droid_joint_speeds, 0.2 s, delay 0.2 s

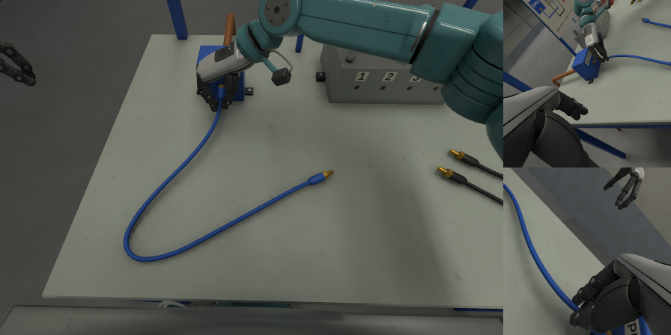R joints 98 11 -94 70 114 -47 -43, 550 83 53, 5 12 -99, 0 99 12, 5, tips 15 32 126, 25 53 126, 7 52 126. L joints 39 69 5 101 97 -96 -31, 449 420 165, 0 0 -100, -65 76 0, 96, tips 15 12 123, 21 -104 125, 4 -107 125. Torso joints 232. Base. Head 1 59. Camera 167 1 420, 52 1 -86, 2 -100 0

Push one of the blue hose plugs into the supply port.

[-0.03, -0.07, 0.05, -0.19, 0.04, -0.08, -0.12, 1.00, 0.002, 0.001, -0.005, 0.000, 0.000, 0.000, 0.000, 0.000, 0.000, 0.01, 0.00, -0.02, -0.01, 0.00, 0.00, 0.00, 0.00, 0.000, 0.000, 0.000, 0.000, 0.000, 0.000, 0.000, 0.000, 0.000, 0.000, -0.002, 0.000, 0.00, 0.00, 0.00]
